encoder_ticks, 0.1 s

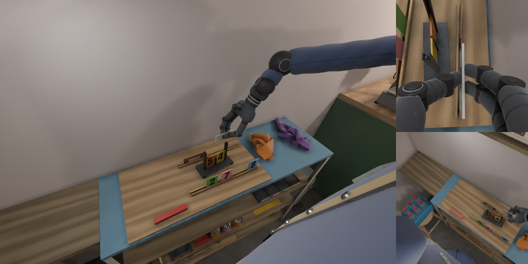R joints 75 59 -92 121 -53 -4 147, 635 -168 137, 9 49 -86, 100 -4 9, 0, tips 0 -10 176, 15 10 178, -15 11 178. Torso joints 850. Camera 133 195 701, 68 -29 -68, -40 -91 -1
2902,2723,1001,3425,1450,2008,3721,0,0,-10,176,15,10,178,-15,11,178,850

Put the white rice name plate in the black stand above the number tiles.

2935,2702,1009,3461,1418,2023,3762,0,0,12,164,15,-8,170,-15,-6,170,850
